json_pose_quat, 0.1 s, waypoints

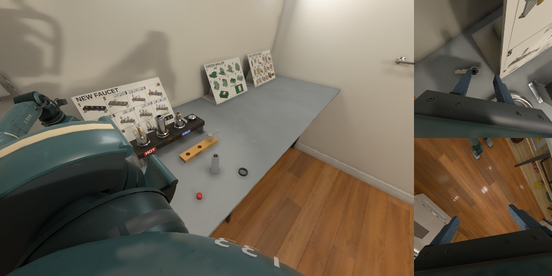R 417 -308 394, 0 1 -100, 42 91 1, 110. L 9 817 119, 23 21 -95, 70 -72 1, 48. Base. Head 47 40. Camera 87 62 531, 52 56 -64, 73 -68 0
{"right": {"position": [0.417, -0.308, 0.394], "rotation": [0.000, -0.215, -0.977, -0.004], "gripper": 0.110}, "left": {"position": [0.009, 0.817, 0.119], "rotation": [0.057, -0.914, -0.373, -0.148], "gripper": 0.048}, "base": [0.000, 0.000, 0.000], "head": [0.823, 0.700]}

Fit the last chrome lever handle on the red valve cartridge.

{"right": {"position": [0.417, -0.307, 0.393]}, "left": {"position": [-0.006, 0.832, 0.079], "rotation": [0.060, -0.917, -0.365, -0.149]}, "head": [0.821, 0.699]}
